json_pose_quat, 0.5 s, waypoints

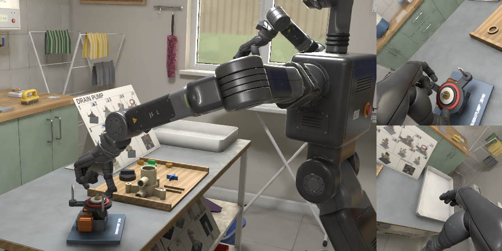R 392 -190 370, 0 0 -100, 100 0 0, 96, tips 15 -12 123, 21 106 124, 4 106 125, -13 107 122, -28 104 102. L 355 596 112, 0 1 -100, -100 -10 0, 39, tips 15 -9 114, 16 -83 114, 6 -44 70, -10 -41 62, -22 -40 56. Base. Camera -451 1283 539, 59 -77 -23, -79 -61 4
{"right": {"position": [0.392, -0.190, 0.370], "rotation": [0.000, -0.707, -0.707, 0.001], "gripper": 0.096, "thumb": [0.015, -0.012, 0.123], "index": [0.021, 0.106, 0.124], "middle": [0.004, 0.106, 0.125], "ring": [-0.013, 0.107, 0.122], "little": [-0.028, 0.104, 0.102]}, "left": {"position": [0.355, 0.596, 0.112], "rotation": [0.001, -0.740, 0.672, 0.003], "gripper": 0.039, "thumb": [0.015, -0.009, 0.114], "index": [0.016, -0.083, 0.114], "middle": [0.006, -0.044, 0.070], "ring": [-0.010, -0.041, 0.062], "little": [-0.022, -0.040, 0.056]}, "base": [0.000, 0.000, 0.000]}

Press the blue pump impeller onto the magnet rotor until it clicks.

{"left": {"position": [0.355, 0.596, 0.120], "rotation": [0.001, -0.740, 0.673, 0.003], "gripper": 0.038, "thumb": [0.015, -0.011, 0.113], "index": [0.015, -0.083, 0.114], "middle": [0.006, -0.044, 0.074], "ring": [-0.010, -0.040, 0.065], "little": [-0.021, -0.039, 0.060]}}
